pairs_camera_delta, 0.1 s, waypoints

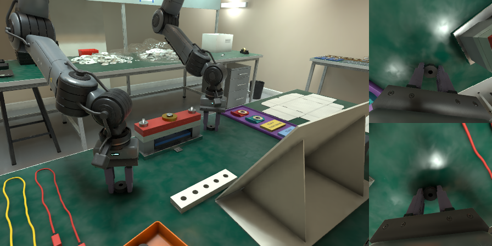R -159 156 568, -3 91 42, -99 2 -12, 33. L 105 15 898, -3 91 41, -98 -10 14, 34. Base. Camera 1179, 3 -91 -42

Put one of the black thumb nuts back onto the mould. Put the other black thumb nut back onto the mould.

R: position x=+0 y=+0 z=+0 rotation rx=-0.1 ry=+0.3 rz=+0.6 grip=-33 | L: position x=+0 y=+0 z=+0 rotation rx=+0.0 ry=+0.3 rz=+0.1 grip=-33 | base forward=+0 left=+0 turn_left=+0.0
